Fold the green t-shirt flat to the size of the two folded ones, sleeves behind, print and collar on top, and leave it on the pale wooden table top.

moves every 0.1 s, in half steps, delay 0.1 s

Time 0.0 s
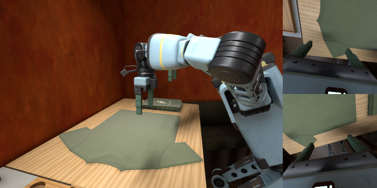C512 R545531491499600500540500591110e590498549 L503549404499600500540500592110e552500345

hold
R500494500e492508501 L500494500e504490501
R501478498e481516498 L500478500e509468505
R503462500e476514494 L500460500e514448505
R502450501502500501500e479504491 L500448500500500503500e515438507
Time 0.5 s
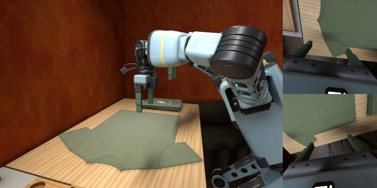C512 R546526491499600500540500591110e587500549 L503544404499600501540500592110e554494346

R500446500e484492488 L502446501e514438505
R501450498e490484487 L501450498e509440507
R498456499e496474492 L500456500e507444508
R497468500e502468497 L499468502e504448508
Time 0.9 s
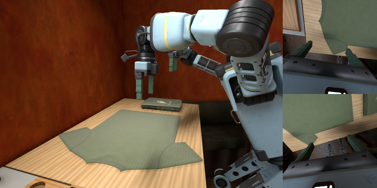C512 R546515491499600501541500591110e585496546 L503533404498600501540500592110e556481348

R499486502498500499500e505478504 L499486502500500497500e501462506
R499500502 L498500499e499484504
L498504499
hold
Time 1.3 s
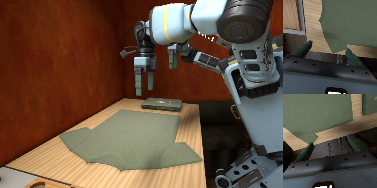C512 R545514491500600500541500591110e585494547 L503532405500600500540500592110e556476349

hold
R500498500
B495502505
B483506516
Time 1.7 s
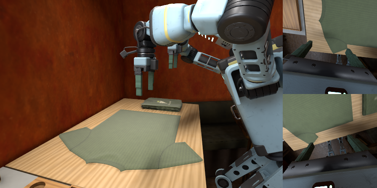C512 R545514491500600500540500592110e585493546 L503532404500600500539500592110e557476348

B469509527
B463511532
B468510528
B483505515
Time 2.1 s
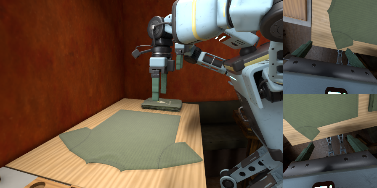C512 R555513471499600500532500595110e588493531 L520531381499600501531499595110e577476332

hold
hold
hold
hold
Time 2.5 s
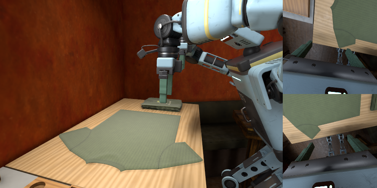C512 R553514473500600500532500595110e589494531 L519532382500600500531500595110e578476331

hold
hold
hold
hold
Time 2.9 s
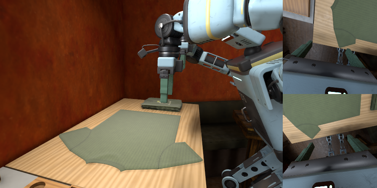C512 R554514472499600500532500595110e589493531 L520531382500600500531500595110e578476331

hold
hold
L501500498
L499502494500498500500
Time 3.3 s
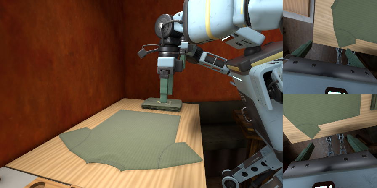C512 R554514472499600500532500595110e589493531 L520531381499600501531500595110e578476331

L501504486500494500500
L504504475500492500500
L507506468500490500500e518506481
L510510462500488500500e520508478
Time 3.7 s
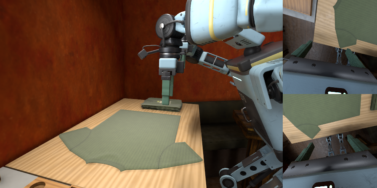C512 R554514472499600500532500595110e589493531 L521533376500600500526500597110e581477328

L510514457500486500500e524514473
L512518451500484500500e525520468
L517524449501482498500e527526465
L521528450502480497500e528530464
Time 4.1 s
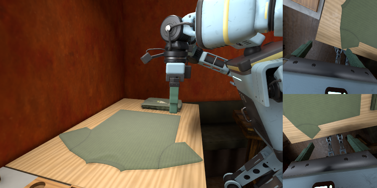C512 R554514472499600500532500595110e589493531 L523536366500600501514499599110e586481321

L524536453502480497500e528536464
L526540457502482497500e528542464
L528548464504482495500e524548466
L528554474505484494500
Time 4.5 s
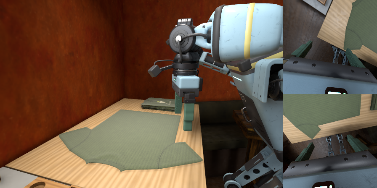C512 R554514472499600500532500595110e589493531 L529545357502600504499496600110e592491313

L529558485506486492500
L531562496507488491500e508566476
L528562509506490492500e503572480
L527564524506494492500e497574485
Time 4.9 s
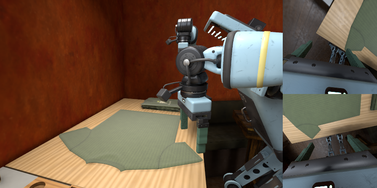C512 R554514472499600500532500595110e589494531 L535558356507599510490491599110e595505307

L527562537506498492500e492568491
L526560548508500493500e484568498
L523554558508504493500e478568506
L521546564504508495500e466568511
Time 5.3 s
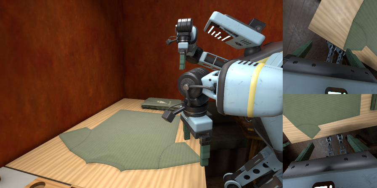C512 R554514472499600500532500595110e589493531 L540571366512598515489486598110e591519307

L523542571502510497500e460560519
L519532576503512500500e458552525
L519526576502514501500e454544530
L521522574499516502500e451536533
